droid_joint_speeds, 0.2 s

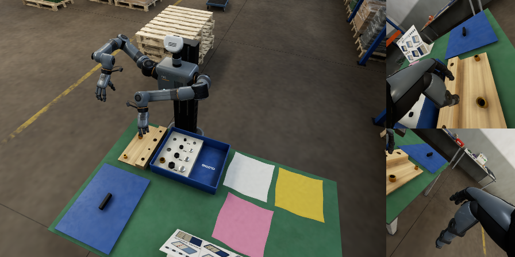R joints 80 129 -63 123 -71 63 -162, 429 -331 1059, 0 0 -100, 100 0 0, 96, tips 17 -13 122, 29 106 123, 6 107 125, -18 107 121. L joints 112 44 -95 113 78 -88 121, 556 -1 963, 0 0 -100, -86 -50 0, 24, tips 17 -18 123, 26 -74 125, 6 -44 75, -13 -41 67. Torso joints 535. Base. Camera 1229 587 1985, -61 -23 -76, -38 92 3

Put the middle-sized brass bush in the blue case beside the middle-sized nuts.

[0.00, -0.01, 0.01, -0.01, 0.00, 0.02, 0.00, 0.00, 0.000, 0.000, 0.000, 0.000, 0.000, 0.000, 0.000, 0.000, 0.000, 0.000, 0.000, 0.000, 0.09, -0.37, -0.01, -0.07, 0.10, -0.03, 0.28, 0.74, 0.000, 0.000, 0.000, 0.000, 0.000, 0.000, 0.000, 0.000, 0.000, 0.000, 0.000, 0.000, -0.006, 0.000, 0.000, 0.00]
